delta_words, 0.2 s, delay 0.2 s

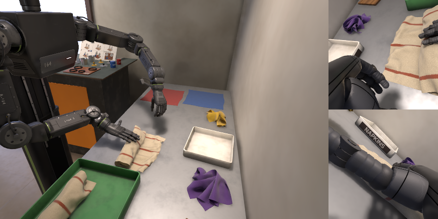R -179 573 713, 32 94 -9, 91 -33 -24, 81, tips 102 1 26, 23 119 84, 4 129 86, -15 120 84, -32 104 71. L -40 471 838, -25 96 7, -48 -19 86, 32, tips 13 -17 104, 18 -61 105, 3 -62 105, -10 -62 102, -23 -64 92. Base. Camera 1383, 1 48 88, 100 -3 0

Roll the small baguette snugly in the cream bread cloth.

R down 4t500500500i500500499m500500500r500500500l501500500 L right 0 open 1t500501500i500499500m500500500r500500500l499500500 B500500500
